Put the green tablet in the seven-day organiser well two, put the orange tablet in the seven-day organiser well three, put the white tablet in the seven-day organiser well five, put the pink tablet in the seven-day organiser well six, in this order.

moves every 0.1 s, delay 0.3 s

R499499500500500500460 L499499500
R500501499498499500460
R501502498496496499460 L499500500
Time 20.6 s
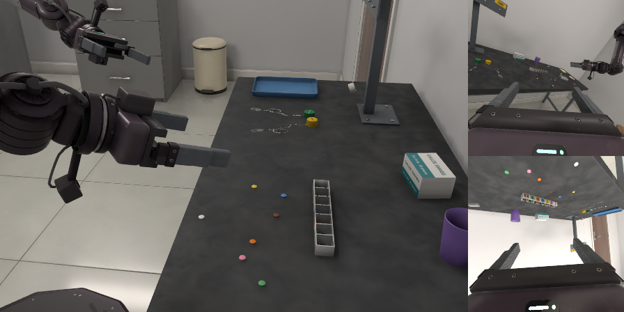C529 R489567376581538546450501587110e459477325 L440574491570507429436463433110e325522539

R502504496493493499500
R504506494489490499460
R505507492487489499460
R505508492487488499460
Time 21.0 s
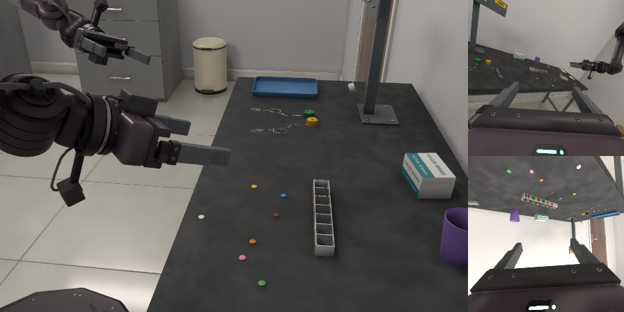C529 R490569376578540548445507583084e457474325 L440574491570507429436463433110e325522539

R506508493487488499467
R506508493486488499500
R505508493486487499500
R505508494486487499500
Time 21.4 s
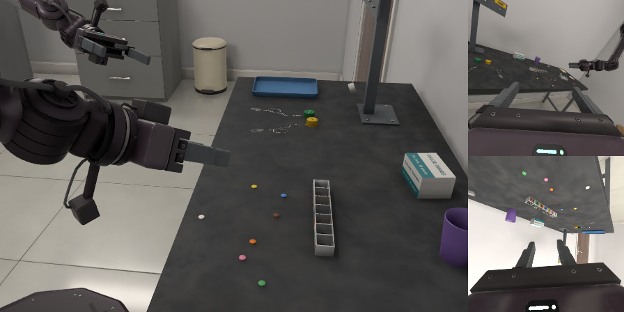C529 R492572373571548552433522571037e454468325 L440574491570507429436463433110e325522539

R506509493486488499500
R505508494487488499500
R505508494487488499500
R505508494486488499500
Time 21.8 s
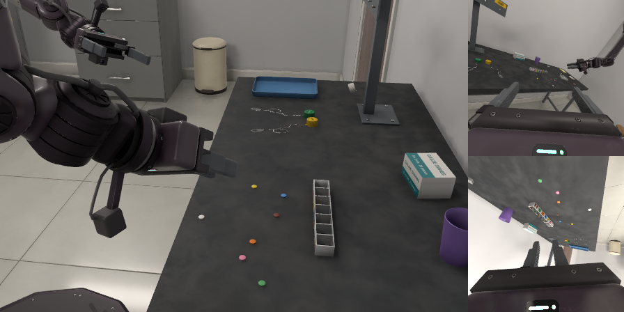C529 R496577369560559553421538548026e453461326 L440574491570507429436463433110e325523539

R505508495486488499500
R505508495486488499500
R505509495486488499500
R505509495487488499500
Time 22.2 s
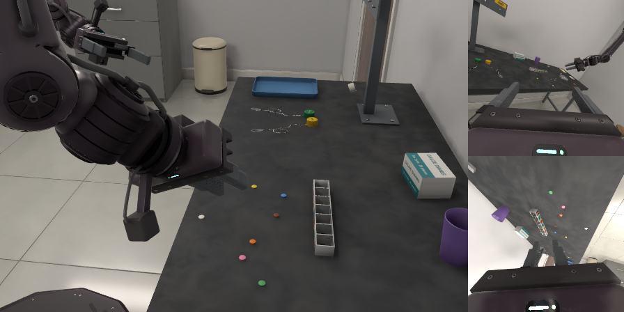C529 R499580367552569550415546524026e454458328 L440574491570507429436463433110e325522539

R505509495487488499500
R504509495486487499500
R504508496486487499500
R504508496486488499500
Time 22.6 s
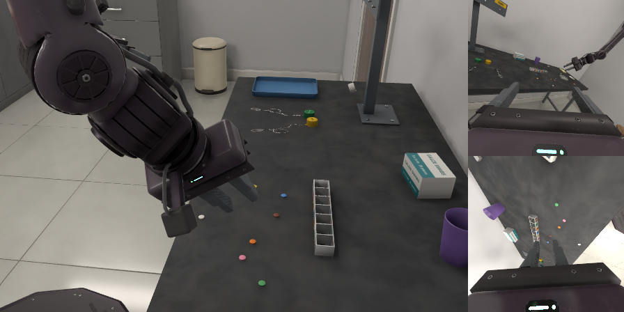C529 R501585365544578544413550497026e456456330 L440574491570507429436463433110e325522539

R504509496486488499500
R504509496487488499500
R504509497487488499500
R504510497486488498500
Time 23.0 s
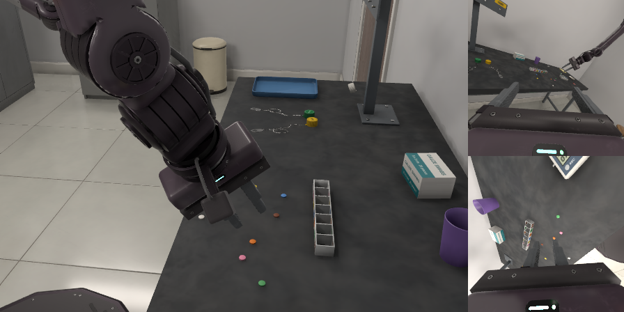C529 R504589363537586534417547470026e458456331 L440574491570507429436463433110e325522539

R503510498486488498500
R503509498486488499500
R503509498487488499500
R502510498487488499500
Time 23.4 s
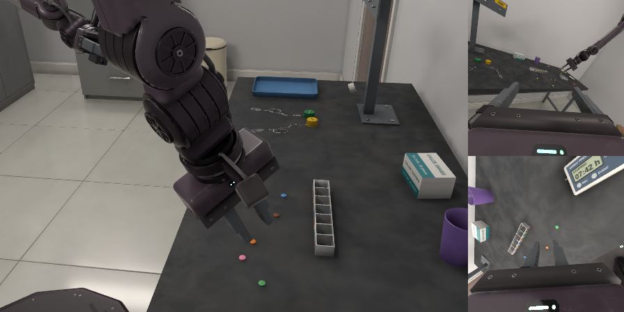C529 R506593361534591524425541448026e461458332 L440574491570507429436463433110e325522539

R502510498486488499500
R502510498486488499500
R502511499487488498500
R502511499487488498500
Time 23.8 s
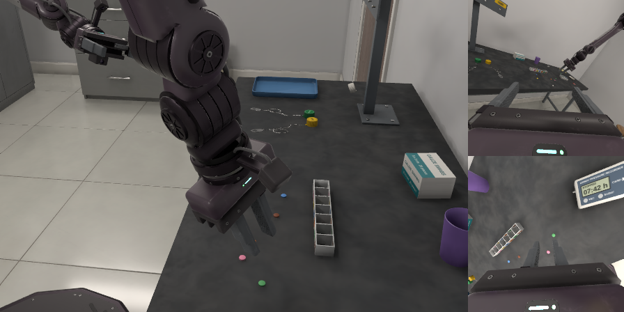C529 R507599361532594509439527426026e465463332 L440574491570507429436463433110e325522539

R501510500487488499500
R501509500487489499500
R500508500489491499500
R500506500492493499500
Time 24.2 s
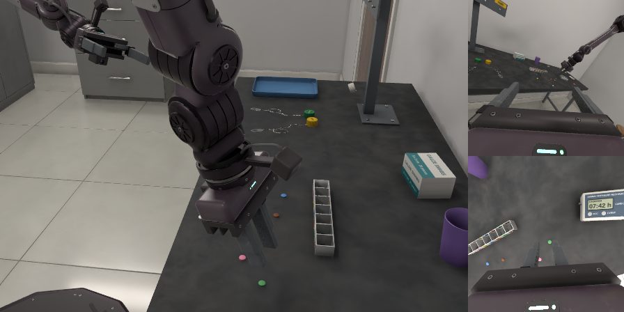C529 R509603360533594497453514413026e467468332 L440574491570507429436463433110e325522539

R500506500495495499500
R500507500
R499506500
R499502499
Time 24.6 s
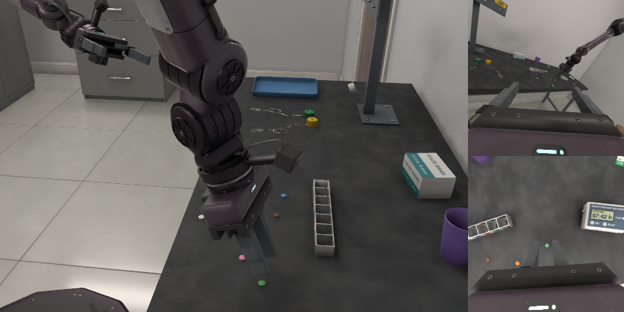C529 R509607360535593488466500406026e469476332 L440574491570507429436463433110e325522539

hold
hold
hold
hold
R498498500
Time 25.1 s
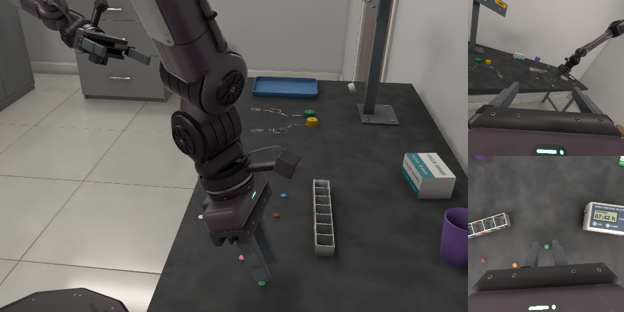C529 R509609360535593488466500406026e470478332 L440574491570507429436463433110e325522539

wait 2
R499500500
R499507500
R500514500
R499515500
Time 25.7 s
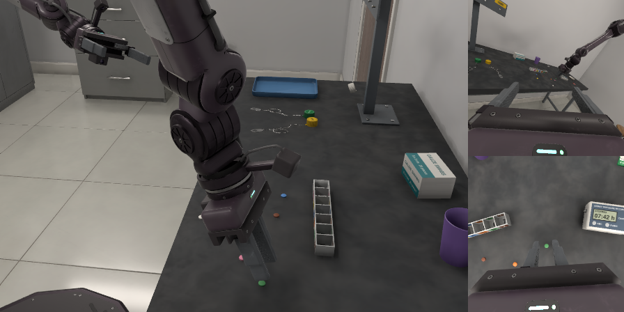C529 R509609360535593488466500406026e470477332 L440574491570507429436463433110e325522539

R499512499500500500474
R499506500
R499502501
hold
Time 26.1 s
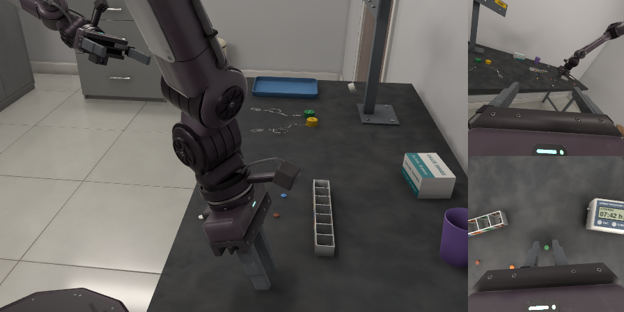C529 R509614360535593488466500406026e471483332 L440574491570507429436463433110e325522539

hold
hold
hold
hold
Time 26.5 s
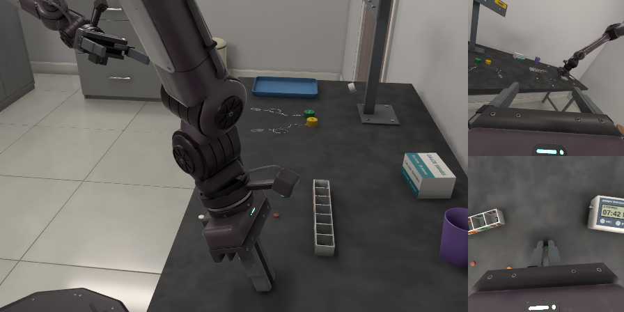C529 R509615360535593487466500406009e471484332 L440574491570507429436463433110e325522539

R502492505500500500500
R505483512500499500500
R511479524500494500500
R515479537500489499500
R520484545500487499500
R522490548500486499500
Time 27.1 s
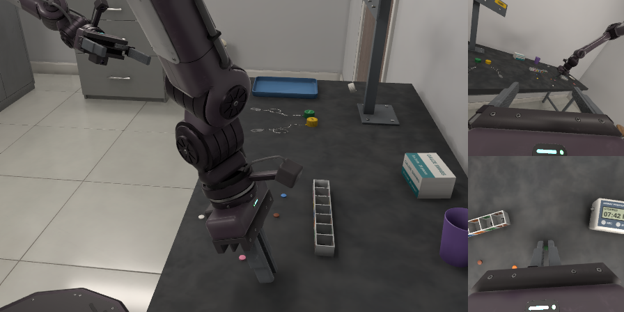C529 R511612362535593488467500406009e470482332 L440574491570507429436463433110e325522539

R523495548500485499500
R524498548500485499500
R524501547500486499500
R525504545500486499500
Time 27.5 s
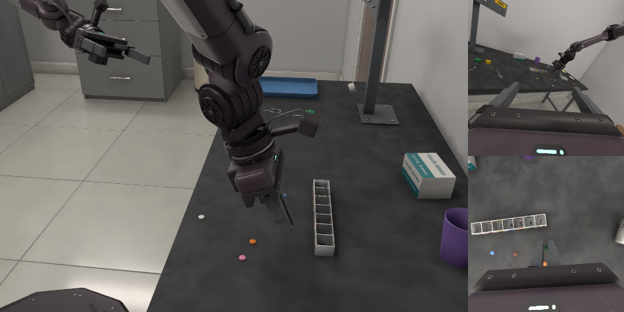C529 R521605384538592496488500401009e473491334 L440574491570507429436463433110e325522539

R523506538500488499500
R520507530500490499500e509524520
R515507519500494499500e507515515
R511506510
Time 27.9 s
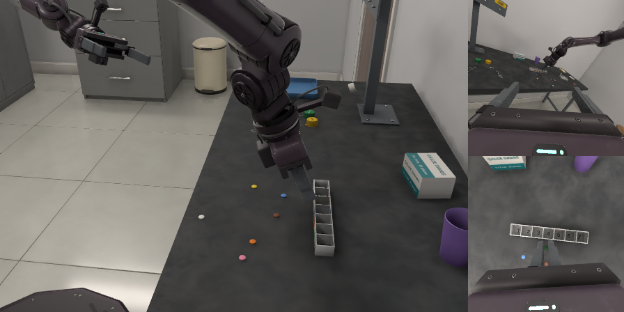C529 R532607404539592504510500400009e476507342 L440574491570507429436463433110e325522539

R505503503
hold
hold
R498499500
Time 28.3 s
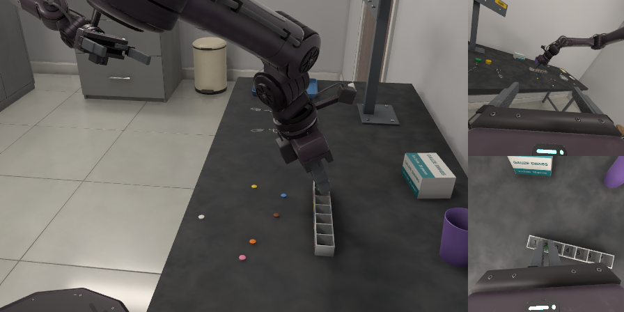C529 R539610412539592507517500401009e479511346 L440574491570507429436463433110e325522539

R499499500500499500517
hold
hold
hold
hold
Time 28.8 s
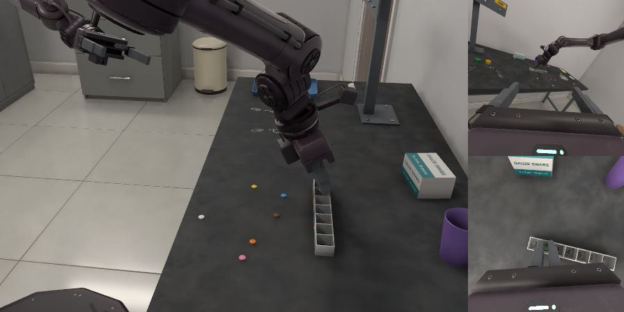C529 R539610412539592507518500402009e479511346 L440574491570507429436463433110e325522539

hold
hold
hold
R493496495500502500500
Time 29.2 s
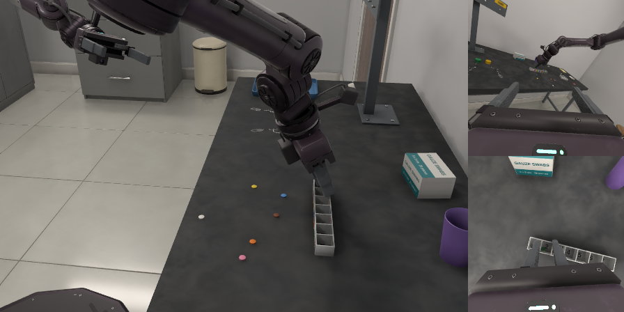C529 R539610411539592507518500402026e479511346 L440574491570507429436463433110e325522539

R486493489500504500500
R478492480500506500500
R471492473500508501500
R467494470500508501500
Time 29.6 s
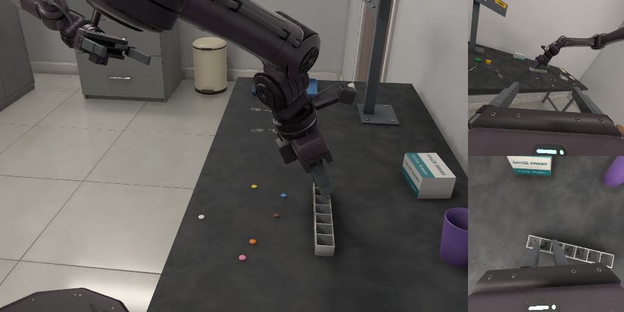C529 R536609409539592506515500401026e478509344 L440574491570507429436463433110e325522539

R465497469500509501500
R465500469500509501500
R467501470500508501500
R471502474500507501500
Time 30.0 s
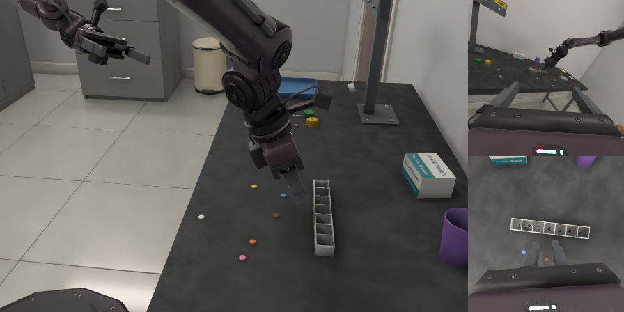C529 R522606396538592501502500400026e474497336 L440574491570507429436463433110e325522539

R476504479500506501500
R483505485
R490504491500501500500
R495502496
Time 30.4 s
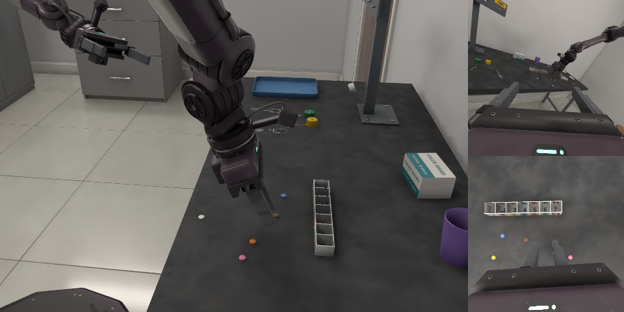C529 R511607386537593497492500400026e472489333 L440574491570507429436463433110e325522539

R498500499
hold
hold
R500507500
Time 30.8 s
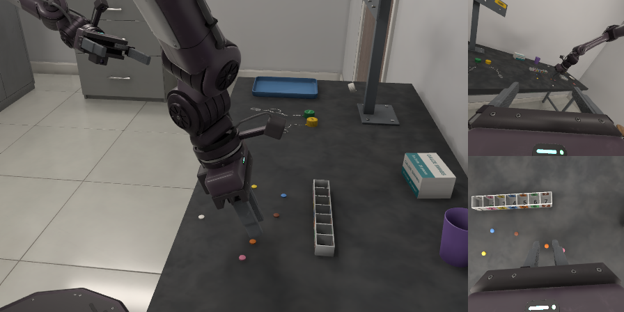C529 R507609383537593497490500400026e471487333 L440574491570507429436463433110e325522539

R500514500
R499514500
R499511500499500500474
R499507500
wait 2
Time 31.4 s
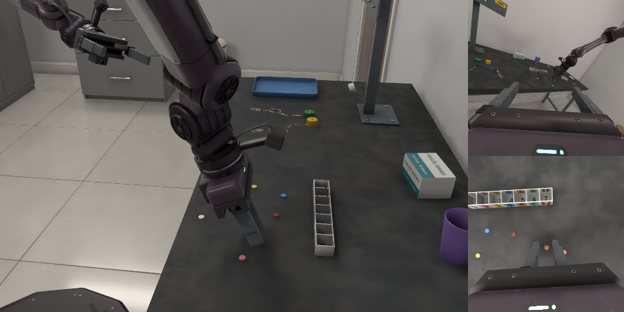C529 R507614383537593496490500400026e472492334 L440574491570507429436463433110e325522539

R499500499500500500500
hold
hold
hold
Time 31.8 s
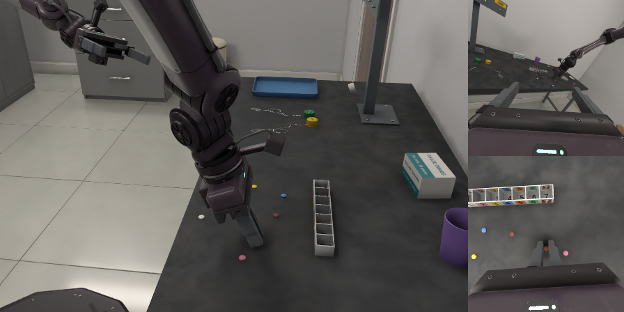C529 R507615383537593496490500401009e472493334 L440574491570507429436463433110e325522539

hold
R504492503500499500500
R511483508500498499500
R523480517500495499500
R534483526500493499500
R541489530500491499500
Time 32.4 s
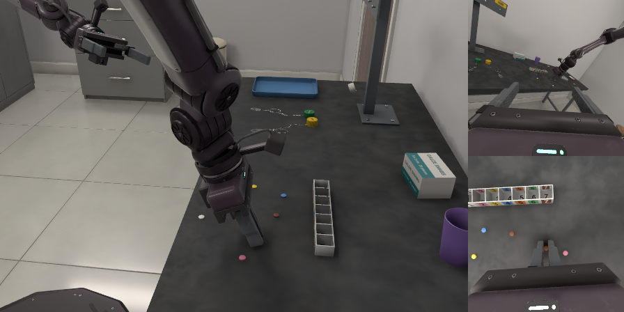C529 R508614383537593496491500400009e472492334 L440574491570507429436463433110e325522539

R543495531500491499500
R538500528500492499500
R531503523500493499500
R521505516500495499500
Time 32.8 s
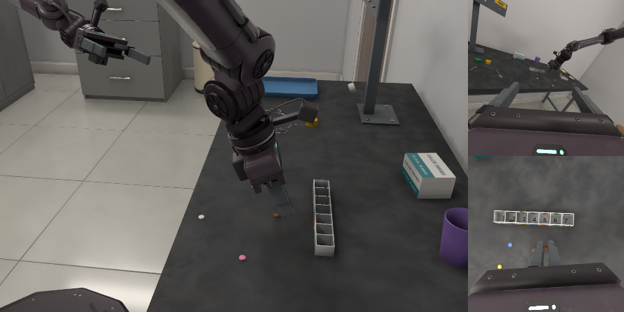C529 R525607395539592501503500400009e474500337 L440574491570507429436463433110e325522539

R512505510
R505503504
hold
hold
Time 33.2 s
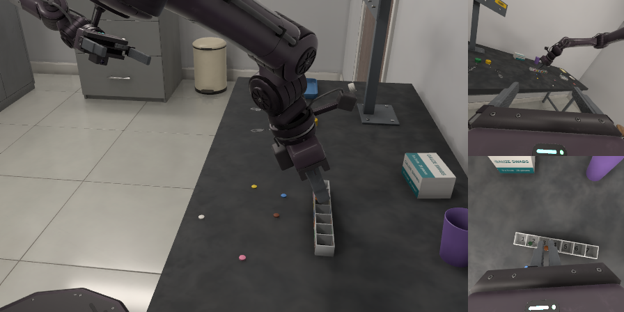C529 R537610404539592504512500401009e477509343 L440574491570507429436463433110e325522539

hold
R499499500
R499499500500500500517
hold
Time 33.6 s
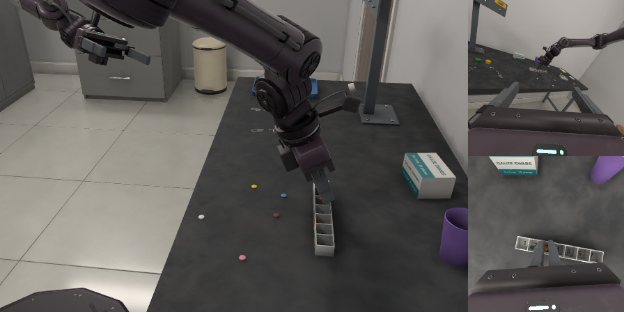C529 R538610405539592504512500401009e477509343 L440574491570507429436463433110e325522539

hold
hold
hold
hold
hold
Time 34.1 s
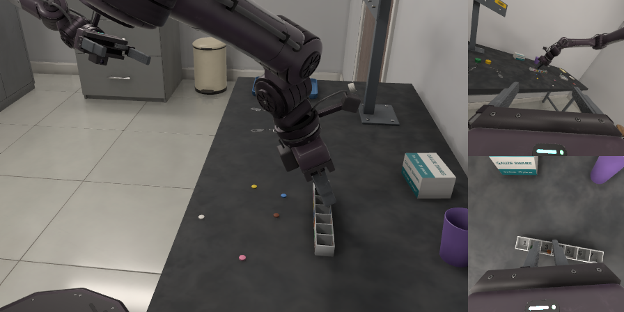C529 R538610405539592504512500401026e477509343 L440574491570507429436463433110e325522539

hold
R490494499
R478490498
R464490496500499500500
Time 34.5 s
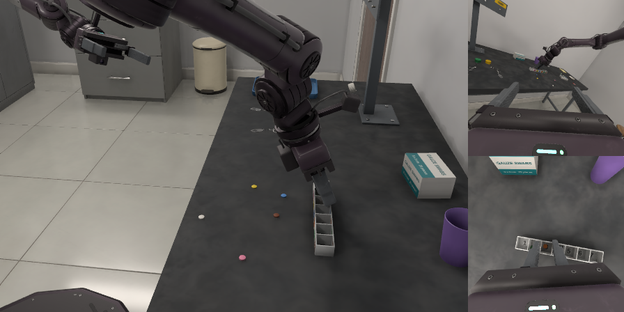C529 R538610405539592504512500401026e477509343 L440574491570507429436463433110e325522539

R452491494
R446494494500500501500
R445497494500500501500
R445499494500499501500
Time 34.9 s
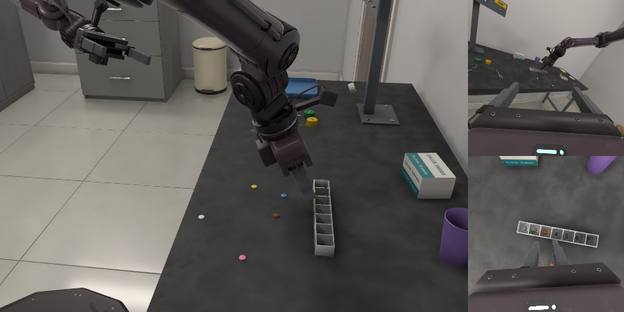C529 R524606403539592505512500401026e475501338 L440574491570507429436463433110e325522539

R447501494
R453504495
R460506496500500501500
R471506497
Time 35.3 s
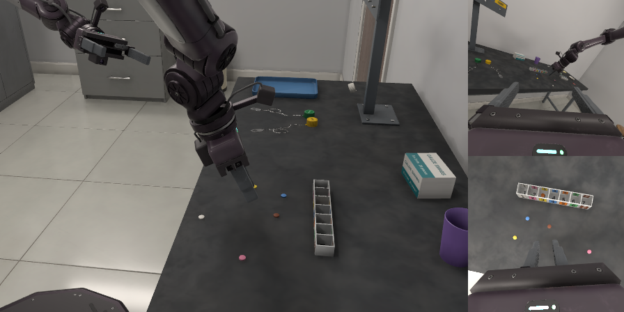C529 R500606401538592505513500401026e472494334 L440574491570507429436463433110e325522539

R482506498
R492504499
hold
hold
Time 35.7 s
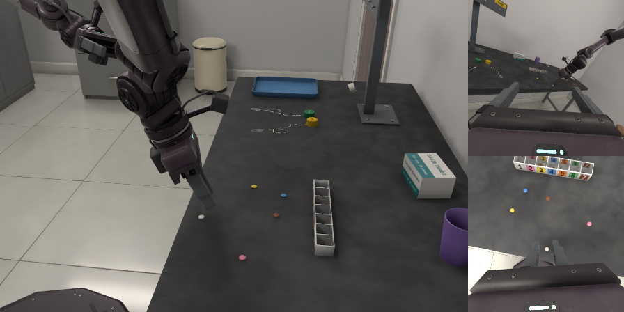C529 R487608400537593505513500401026e471494334 L440574491570507429436463433110e325522539

hold
R499507499
R499514499
R499515499
R499512499500500500474
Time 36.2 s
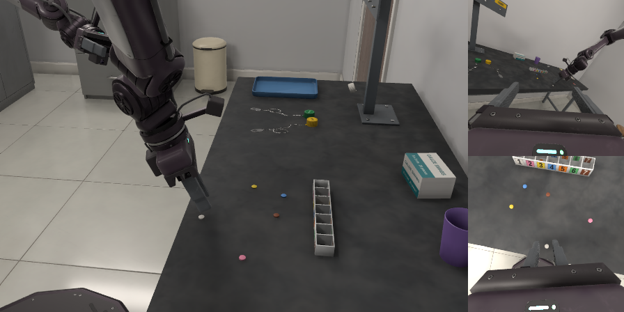C529 R486609400537593505513500401026e471495334 L440574491570507429436463433110e325522539

R499506500
R499502500
hold
hold
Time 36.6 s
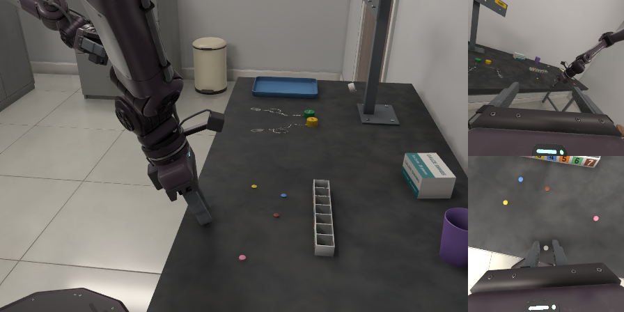C529 R486615399537593505513500401023e471500334 L440574491570507429436463433110e325522539

hold
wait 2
R506492498
R514483497
R529481495500502500500
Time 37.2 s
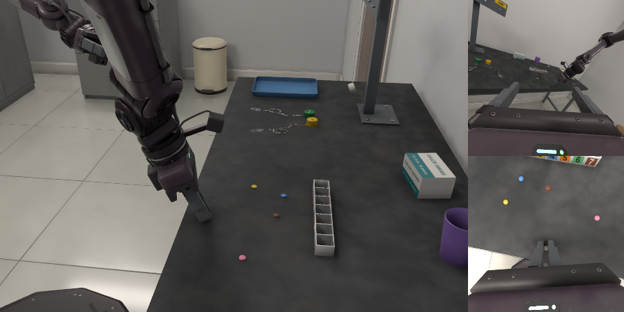C529 R486615400537593505513500401009e471500334 L440574491570507429436463433110e325522539

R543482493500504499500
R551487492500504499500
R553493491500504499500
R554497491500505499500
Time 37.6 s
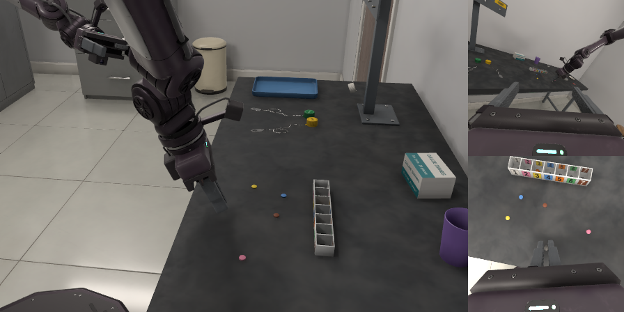C529 R496609398537593504511500401009e472495334 L440574491570507429436463433110e325522539

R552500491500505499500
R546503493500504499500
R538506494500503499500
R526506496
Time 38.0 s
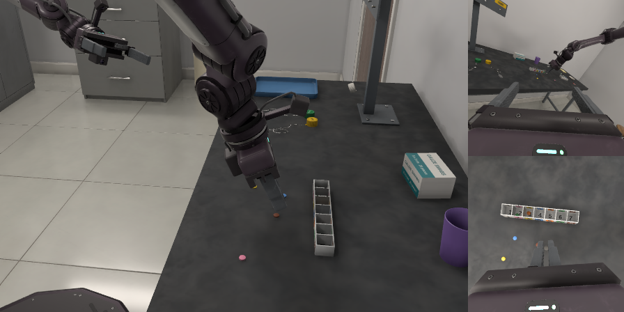C529 R523607393539592501503500400009e473496335 L440574491570507429436463433110e325522539

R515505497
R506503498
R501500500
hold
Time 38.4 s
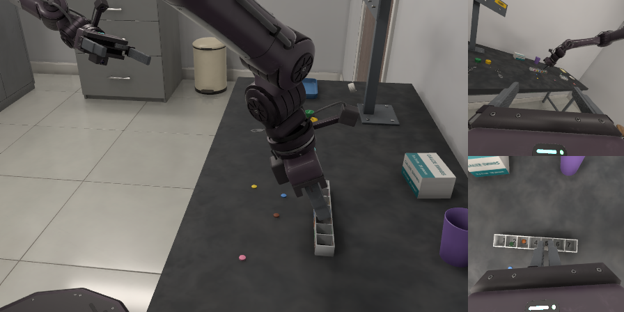C529 R535609392539592500500500400009e474501338 L440574491570507429436463433110e325522539

hold
R499499500500500500517
hold
hold
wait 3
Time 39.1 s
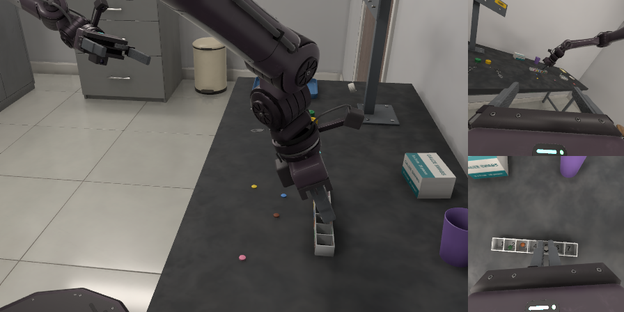C529 R536610391539592500500500400009e475502338 L440574491570507429436463433110e325522539

hold
hold
hold
R497499499500501500500
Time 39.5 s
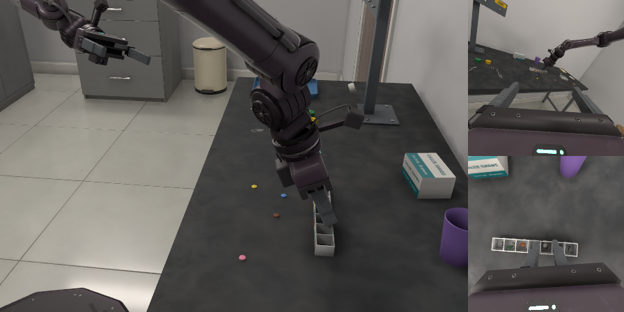C529 R536610391539592500500500400026e475502338 L440574491570507429436463433110e325522539

R491495496500502500500
R482491491500503500500
R470491484500506500500
R460493478500508501500
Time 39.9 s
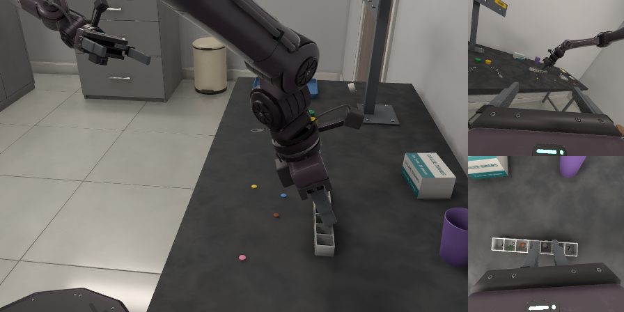C529 R536610391539592500500500400026e475502338 L440574491570507429436463433110e325522539

R455496476500509501500
R455498476500509501500
R460501479500508501500
R467504482500506501500
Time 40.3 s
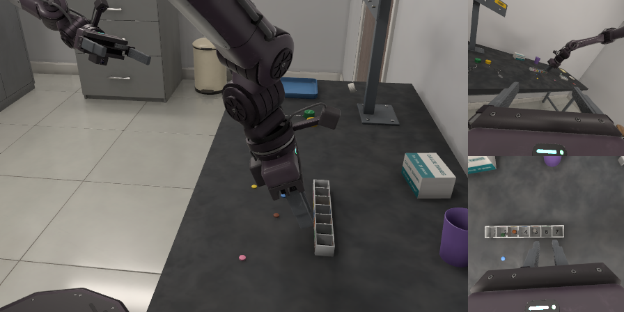C529 R522606383538592496490500401026e472489333 L440574491570507429436463433110e325522539

R476505487500504500500
R485505492500502500500
R493503496
hold
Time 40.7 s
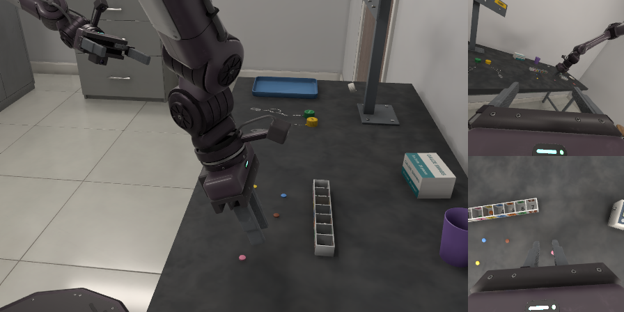C529 R507607375537593492480500402026e471482333 L440574491570507429436463433110e325522539

hold
hold
R500506500
R500513500
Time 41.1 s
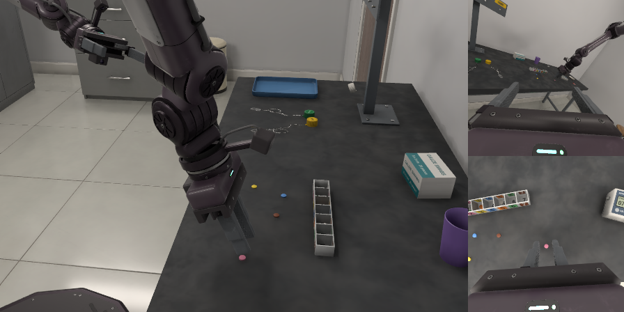C529 R503609373536593491478500403026e471482333 L440574491570507429436463433110e325522539

R498515500
R499512500500500500475
R499507501
hold
hold
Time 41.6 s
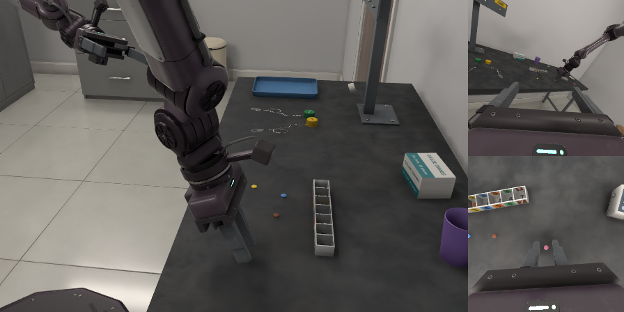C529 R503614373536593491478500403026e471487333 L440574491570507429436463433110e325522539

hold
hold
hold
R499500498
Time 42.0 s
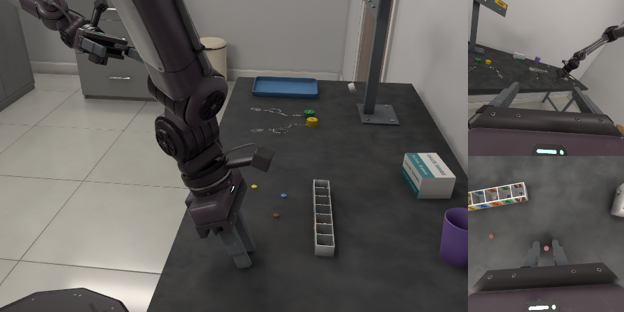C529 R503615373536593491478500403025e471488333 L440574491570507429436463433110e325522539

hold
hold
R504492501
R511484503500498500500
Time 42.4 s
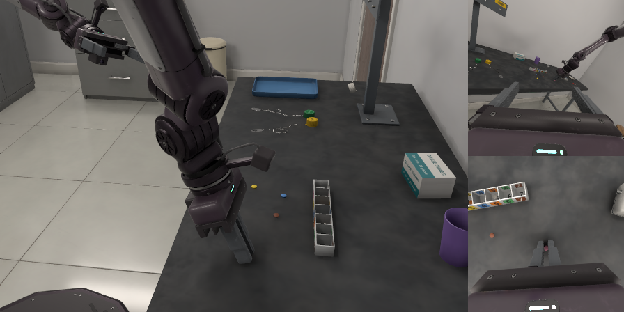C529 R503615374536593491478500403009e471488333 L440574491570507429436463433110e325522539

R524481509500496499500
R536482513500494499500
R544488517500493499500
R546495517500493499500
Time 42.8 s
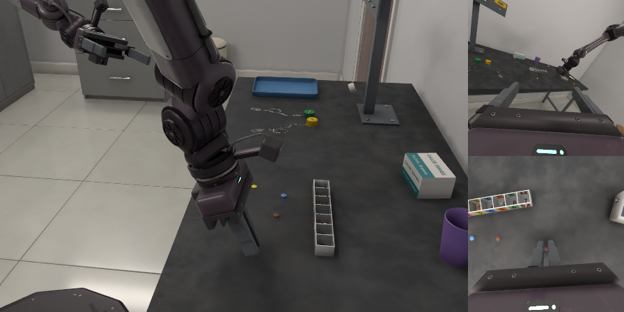C529 R509610375537593492481500402009e471485333 L440574491570507429436463433110e325522539

R540501515500494499500
R532504512500495499500
R522505508
R512504505500499499500e505511507
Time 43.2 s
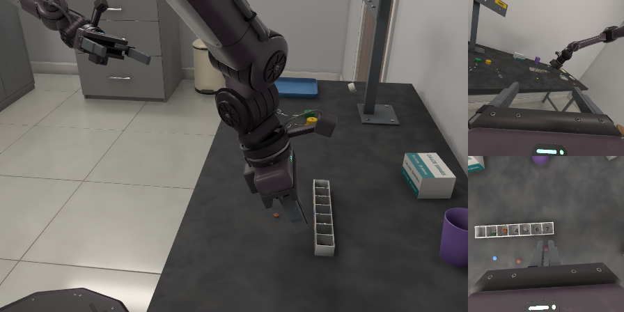C529 R528608382538592496491500400009e473493334 L440574491570507429436463433110e325522539

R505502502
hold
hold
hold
